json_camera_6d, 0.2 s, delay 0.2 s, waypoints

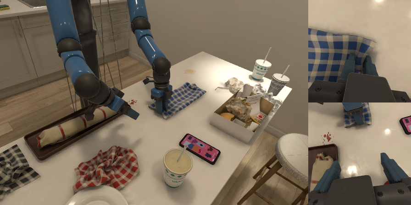R -109 28 785, 41 35 84, 73 42 -53, 94. L 38 36 959, 3 85 52, -72 38 -58, 24. Base. Camera 1560, 9 -77 -63
{"right": {"position": [-0.109, 0.028, 0.785], "rotation": [0.544, -0.835, 0.085, 0.733, 0.423, -0.533], "gripper": 0.094}, "left": {"position": [0.038, 0.036, 0.959], "rotation": [0.689, 0.358, -0.630, -0.724, 0.381, -0.576], "gripper": 0.024}, "base": [0.000, 0.000, 0.000]}

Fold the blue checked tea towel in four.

{"right": {"position": [-0.109, 0.029, 0.785], "rotation": [0.549, -0.831, 0.095, 0.732, 0.422, -0.535], "gripper": 0.094}, "left": {"position": [0.042, 0.037, 0.965], "rotation": [0.690, 0.359, -0.628, -0.723, 0.371, -0.582], "gripper": 0.012}, "base": [0.000, 0.000, 0.000]}
